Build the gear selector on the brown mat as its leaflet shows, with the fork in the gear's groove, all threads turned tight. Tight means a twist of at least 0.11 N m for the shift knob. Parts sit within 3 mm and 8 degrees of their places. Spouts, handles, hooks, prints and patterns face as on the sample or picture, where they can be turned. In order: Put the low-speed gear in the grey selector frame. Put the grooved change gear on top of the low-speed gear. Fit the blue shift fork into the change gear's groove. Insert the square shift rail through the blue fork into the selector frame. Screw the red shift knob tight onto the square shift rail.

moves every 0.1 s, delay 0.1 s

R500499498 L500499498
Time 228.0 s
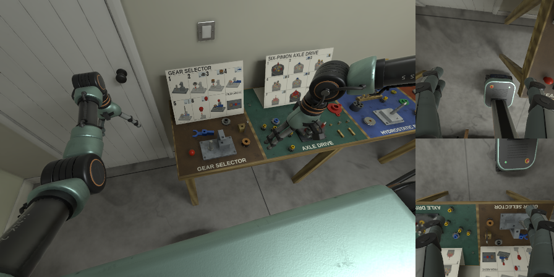C557 R568624335500600500403500475126t500425646i512574647m488574647e620522292 L405652368500600500597500525126t500575645i512426647m488426647e424598290

B500500498
B501500492
B503501483
L500499499 B505502474
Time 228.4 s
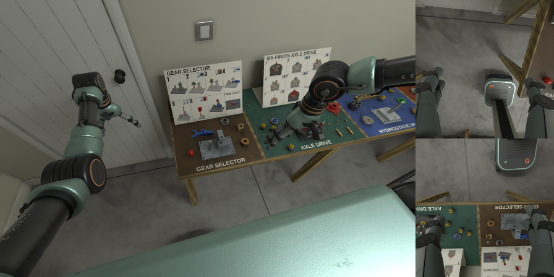C557 R568624335500600500403500475126t500425646i512574647m488574647e620522293 L405652368500600500597500525126t500575645i512426647m488426647e424598291

B506502466
B507502458
B508502451
B510502444
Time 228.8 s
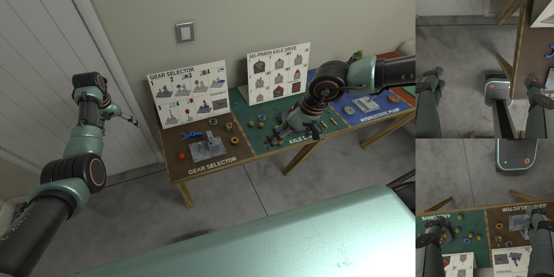C557 R568624335500600500403500475126t500425646i512574647m488574647e620522293 L405652368500600500597500525126t500575645i512426647m488426647e424597290

B511503439
B512503434
B512503427
B513503423
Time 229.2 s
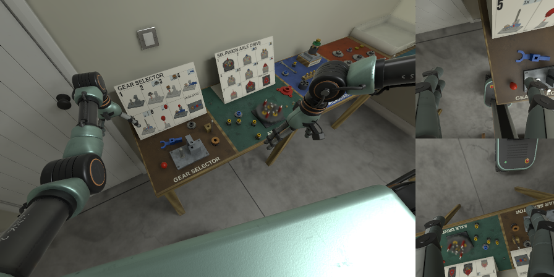C557 R568624335500600500403500475126t500425646i512574647m488574647e620522292 L405652368500600500597500525126t500575645i512426647m488426647e424597290

B514503420
B514503419
B514503417
B515504415
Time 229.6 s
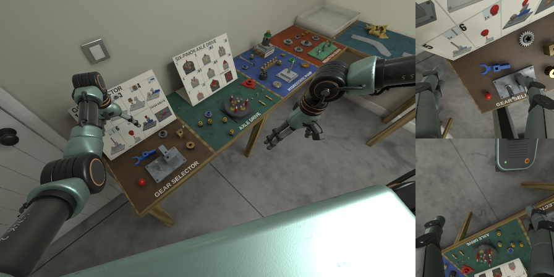C557 R568625335500600500403500475126t500425646i512574647m488574647e620522292 L405652368500600500597500525126t500575645i512426647m488426647e424597290

B515504416
B514503417
B513503420
B513503424
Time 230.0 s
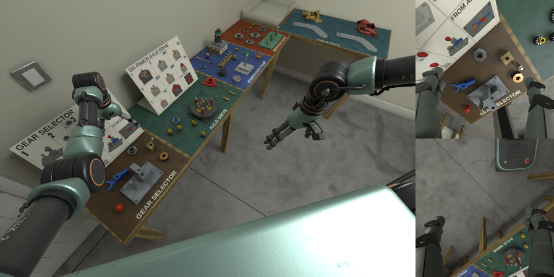C557 R568625335500600500403500475126t500425646i512574647m488574647e620522292 L405653368500600500597500525126t500575645i512426647m488426647e424597290

B513503426
B512503433
B511503437
B510503443
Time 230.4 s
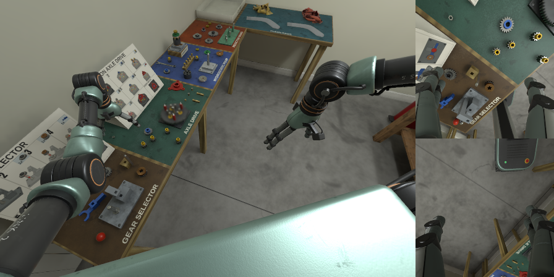C557 R568625335500600500403500475126t500425646i512574647m488574647e620522292 L405652368500600500597500525126t500575645i512426647m488426647e424597290

B509502449
B507502457
B506502464
B504501474
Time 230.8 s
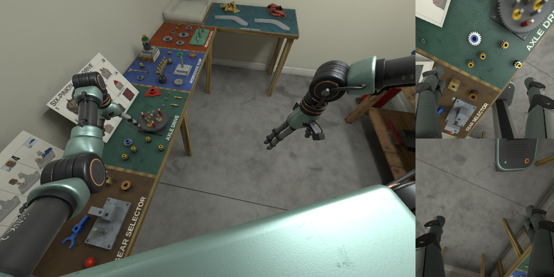C557 R568625335500600500403500475126t500425646i512574647m488574647e620522292 L405652368500600500597500525126t500575645i512426647m488426647e424597290

B503501482
B502500490
hold
hold
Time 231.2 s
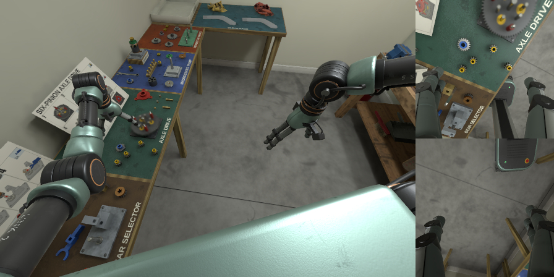C557 R568624335500600500403500475126t500425646i512574647m488574647e620522292 L405652368500600500597500525126t500575645i512426647m488426647e424597290

hold
hold
L497500495t500496500i500504500m500504500
L494502492500501500500t500488500i500512500m500512500
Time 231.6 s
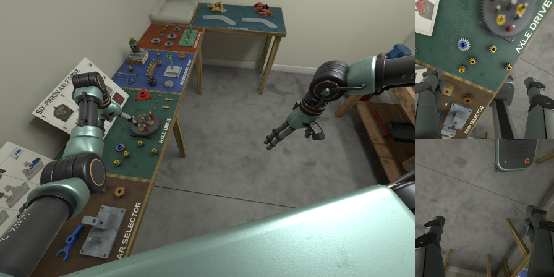C557 R568624335500600500403500475126t500425646i512574647m488574647e620522292 L404652367500600500597500525126t500574646i512427647m488427647e424598290

L490505486500503500500t500488500i500512500m500512500
L485507481500507500500t500490500i500511500m500511500
L480511474500515500500t500493500i500511500m500511500
L476512469500522500500t500495500i500511500m500511500
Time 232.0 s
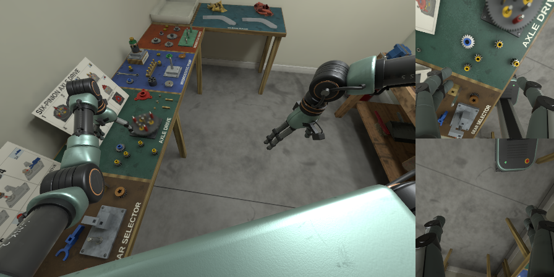C557 R568625335500600500403500475126t500425646i512574647m488574647e620522292 L399656360500600500599500513100t500560646i512443647m488443647e421605284

L474514467500527500500t500495500i500511500m500511500
L474514468500529500500t500494500i500511500m500511500
L474515467500530500500t500492500i500511500m500511500
L474515467500530500500t500491500i500504500m500504500
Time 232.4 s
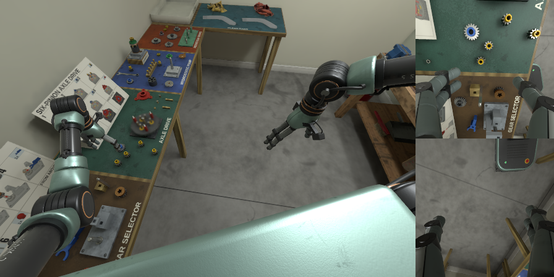C557 R568624335500600500403500475126t500425646i512574647m488574647e620522293 L388662347499600500596501472079t500553646i512456647m488456647e414613272

L474515467500530500500t500491500i500505500m500505500
L474515468500530500500t500491500
L474517467500531500500t500500499
L474517468500530500500t500489498i500513498m500513498
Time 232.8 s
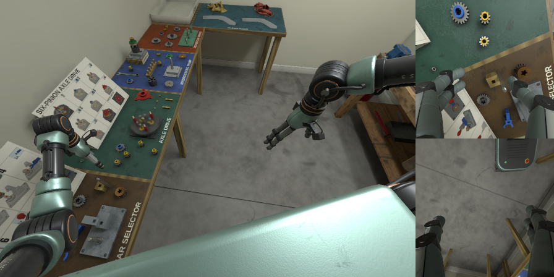C557 R568624335500600500403500475126t500425646i512574647m488574647e620522293 L377669333499600500574501433066t500543646i512461647m488461647e406617259

L475517468500530500500t500499500i500501500m500501500
L476518468500530500500t500487499i500507499m500507499
L476519469500530500500t500501500i500494500m500494500
L476520469500530500500t500502500i500495500m500495500
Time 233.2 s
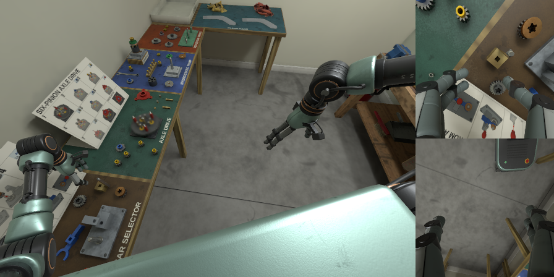C557 R568624335500600500403500475126t500425646i512574647m488574647e620522293 L366677320500600501538501407052t500535645i512466646m488466646e398618247

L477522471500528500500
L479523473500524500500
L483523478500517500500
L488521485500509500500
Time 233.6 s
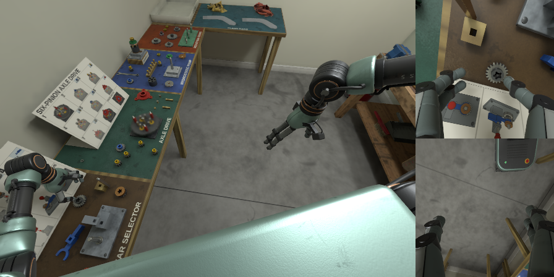C557 R568624335500600500403500475126t500425646i512574647m488574647e620522293 L357687310500600500504500400061t500540645i512461646m488461646e394617240

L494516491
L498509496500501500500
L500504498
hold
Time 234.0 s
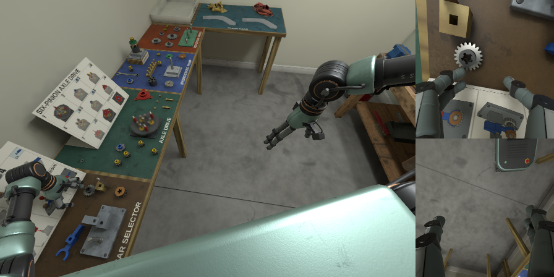C557 R568624335500600500403500475126t500425646i512574647m488574647e620522293 L355693307501600500501500400061t500540645i512461646m488461646e394617240

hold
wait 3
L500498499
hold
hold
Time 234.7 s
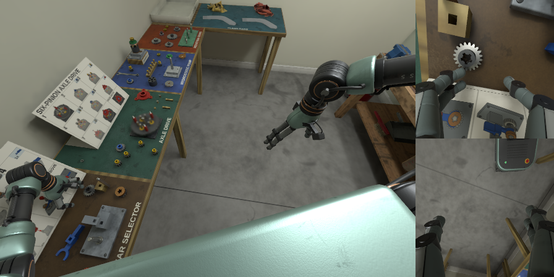C557 R568624335500600500403500475126t500425646i512574647m488574647e620522293 L355692307500600500501500400061t500540645i512461646m488461646e394617240

hold
L502499502500497500500
L504499504500493500500
L505499507500486501500
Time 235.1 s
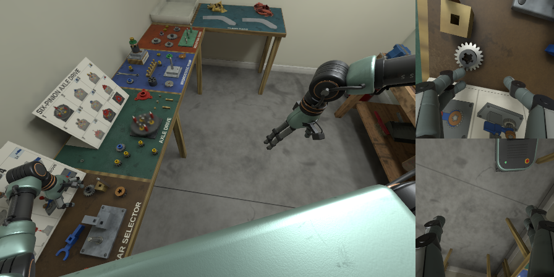C557 R568624335500600500403500475126t500425646i512574647m488574647e620522293 L356692308501600500506500400061t500540645i512461646m488461646e395617241

L505499508500480501500
L506499509500473500500
L506499510500468500500
L507499511500465500500
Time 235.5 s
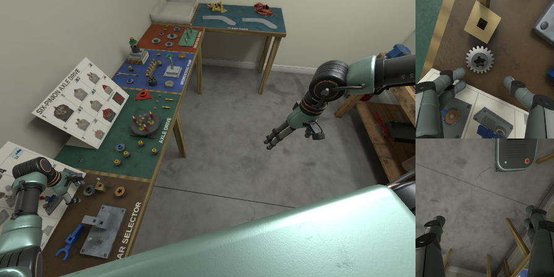C557 R568624335500600500403500475126t500425646i512574647m488574647e620522293 L358692312500600500543500410061t500540645i512461646m488461646e397617245

L507499511500466500500
L506499510500470500500
L506499509501475500500
L505499508500484501500
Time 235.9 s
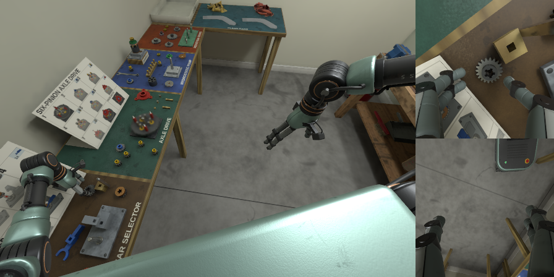C557 R568624335500600500403500475126t500425646i512574647m488574647e620522293 L361692317500600500577500437061t500540645i512461646m488461646e399617249

L505499508500492500500
hold
hold
hold
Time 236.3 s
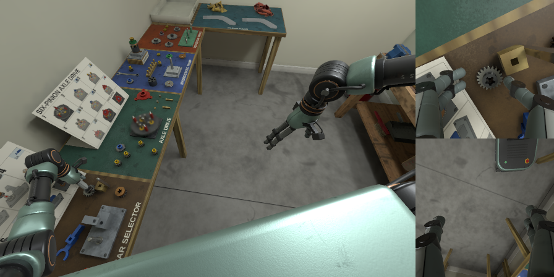C557 R568624335500600500403500475126t500425646i512574647m488574647e620522293 L362692319500600500582500442061t500540645i512461646m488461646e400617251

L500499499
hold
L501500497
L501501492
L502506488
L502515489501499500500
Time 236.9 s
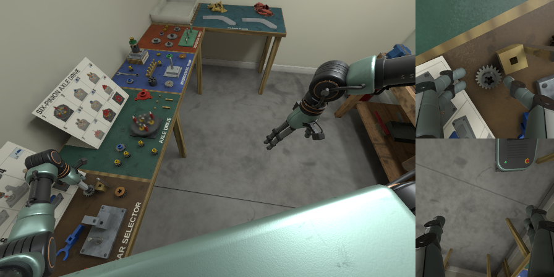C557 R568624335500600500403500475126t500425646i512574647m488574647e620522293 L363693317500600500582500442061t500540645i512461646m488461646e400618248

L502519492
L501515496500500500500
L500509499t500492500i500508500m500508500
L500504500t500488500i500512500m500512500
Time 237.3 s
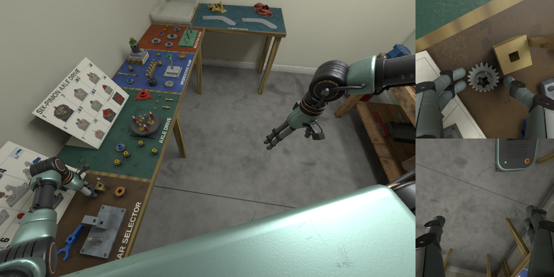C557 R568624335500600500403500475126t500425646i512574647m488574647e620522293 L363700315500600500582500443061t500539645i512461646m488461646e401619249

Lt500492500i500508500m500508500
Lt500496499i500503500m500503500
Lt500489497i500508498m500508498
Lt500481495i500514497m500513497
Lt500482495
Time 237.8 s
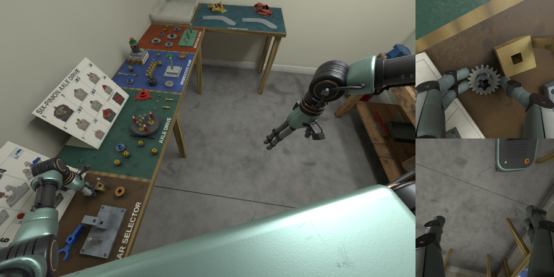C557 R568624335500600500403500475126t500425646i512574647m488574647e620522293 L363700316500600500582501443046t500531645i512468646m488468646e401619249

Lt500480495i500516497m500516497
hold
R500497499 L500498498
R500491499e499490501 L500492498i500517496e500491501
R500482498e499482501 L500483499e500482502
R501475498e500478499 L500474500e500478501
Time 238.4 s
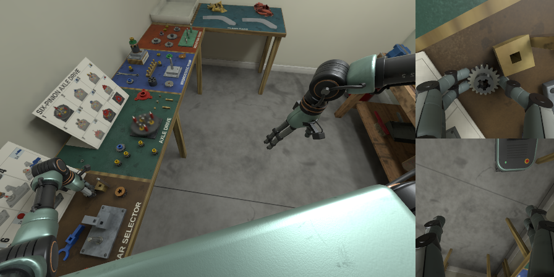C557 R568624335500600500403500475126t500425646i512574647m488574647e620520293 L363701315500600500582500443046t500531645i512468646m488469646e401618248

R501474498e501479498 L500472499e499479499
R501477498e500479500 L500475499e499480500
R501480498e499479501 L500479499e500480502
R501480498e499479501 L500479500e500480502
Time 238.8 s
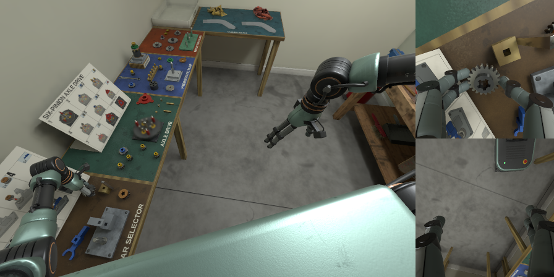C557 R568622335500600500403500475126t500425646i512574647m488574647e620521292 L363699315500600500582500443046t500531645i512468646m488469647e401618248

R501481499e498478502 L500480500e501479502
R501486498e495476506 L500485499e502479504
R501494498e496486505
Re498495502
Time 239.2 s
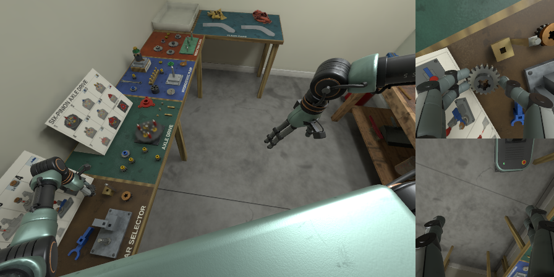C557 R568624335500600500403500475126t500425646i512574647m488574647e620521293 L363701315500600500582500443046t500531645i512468646m488469647e401619249

hold
hold
hold
L502493495500502500500
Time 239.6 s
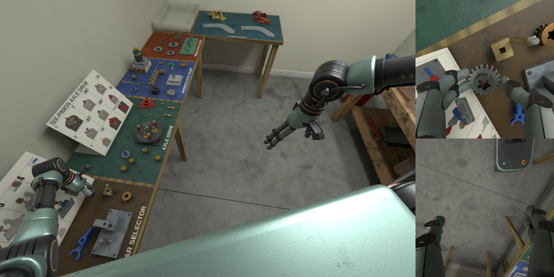C557 R568624335500600500403500475126t500425646i512574647m488574647e620522293 L363701315500600500582500443046t500531645i512468646m488469647e401619249

L505487492500505500500
L508485486500514500500
L511486480500524500500
L513488477500533500500
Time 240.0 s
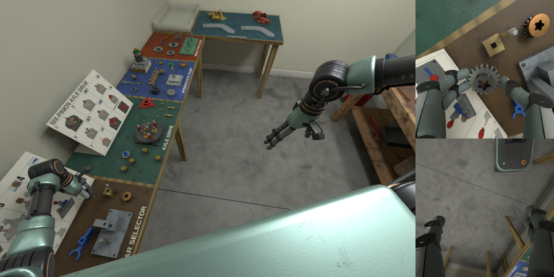C557 R568624335500600500403500475126t500425646i512574647m488574647e620522293 L366696310500600500569500427046t500531645i512468646m488469647e401621239

L513489477500538500500
L513491477500540500500
L512492477500539500500
L512493477500539500500
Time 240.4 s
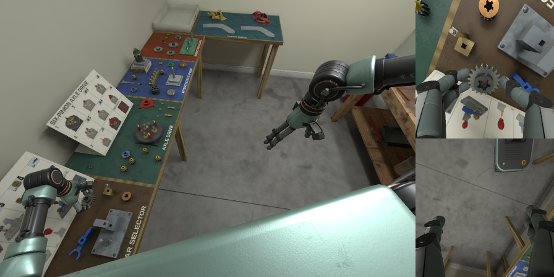C557 R568624335500600500403500475126t500425646i512574647m488574647e620521293 L372692300499600500518501402046t500531645i512468646m488469647e400622226

L513493478500540499500
L513493477499540499500
L513494476499540500500
L513494477500539500500
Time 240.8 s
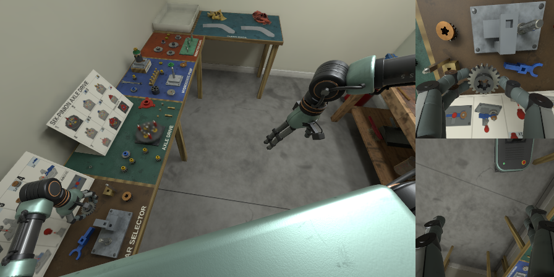C557 R568624335500600500403500475126t500425646i512574647m488574647e620521293 L377690291500600500460500409046t500531645i512468646m488469647e398620215

L513494478500539500500
L513495477500540500500
L513496476500540500500
L513497476500540500500
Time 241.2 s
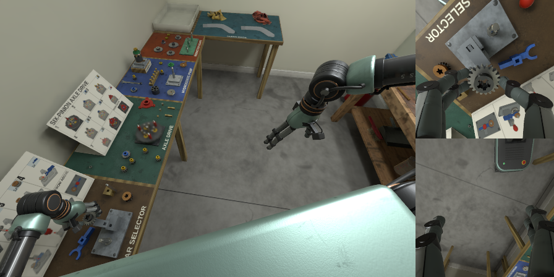C556 R568624335500600500403500475126t500425646i512574647m488574647e620521293 L383688281499600500416500446046t500531645i512468646m488469647e396615204

L514499477499540500500
L514501477499540500500
L513503477500539499500
L513508476500536499500
